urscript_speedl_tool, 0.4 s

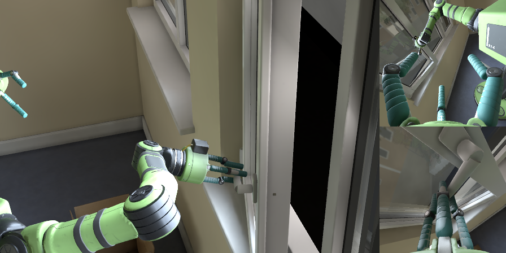R 72 970 1192, 93 35 11, -2 35 -94, 28. L -481 843 1339, 69 22 -69, -70 -5 -71, 102. Camera 2318, -3 57 82, 100 5 0

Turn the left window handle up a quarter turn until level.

speedl(in_tool([0.048, -0.015, 0.030, 0.25, -0.05, 0.40]), a=5) # right
rq_move(255) # right
speedl(in_tool([0.000, 0.000, 0.000, 0.00, 0.00, 0.00]), a=5) # left
rq_move(0) # left
